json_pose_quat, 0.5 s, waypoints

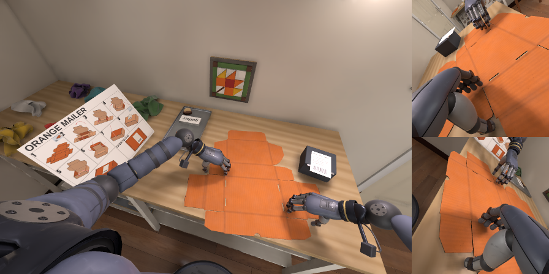R 441 -221 20, 2 13 -99, 15 98 13, 73, tips 16 2 124, 21 90 125, 4 90 125, -12 90 122, -28 92 108. L 503 132 20, 2 -13 -99, -20 97 -13, 72, tips 14 -2 124, 21 -89 126, 4 -89 125, -13 -90 122, -28 -91 108. Base. Camera 122 29 664, 63 25 -73, 37 -93 0
{"right": {"position": [0.441, -0.221, 0.020], "rotation": [0.006, 0.076, 0.995, 0.066], "gripper": 0.073, "thumb": [0.016, 0.002, 0.124], "index": [0.021, 0.090, 0.125], "middle": [0.004, 0.090, 0.125], "ring": [-0.012, 0.090, 0.122], "little": [-0.028, 0.092, 0.108]}, "left": {"position": [0.503, 0.132, 0.020], "rotation": [0.005, -0.102, 0.993, -0.066], "gripper": 0.072, "thumb": [0.014, -0.002, 0.124], "index": [0.021, -0.089, 0.126], "middle": [0.004, -0.089, 0.125], "ring": [-0.013, -0.090, 0.122], "little": [-0.028, -0.091, 0.108]}, "base": [0.000, 0.000, 0.000]}

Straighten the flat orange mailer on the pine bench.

{"right": {"position": [0.438, -0.195, 0.019], "rotation": [0.007, 0.075, 0.995, 0.070], "gripper": 0.069, "thumb": [0.015, 0.006, 0.125], "index": [0.021, 0.089, 0.126], "little": [-0.028, 0.091, 0.108]}, "left": {"position": [0.512, 0.135, 0.020], "rotation": [0.003, -0.102, 0.992, -0.070], "gripper": 0.068, "thumb": [0.016, -0.005, 0.124], "index": [0.021, -0.090, 0.126], "ring": [-0.012, -0.090, 0.122], "little": [-0.028, -0.092, 0.108]}}
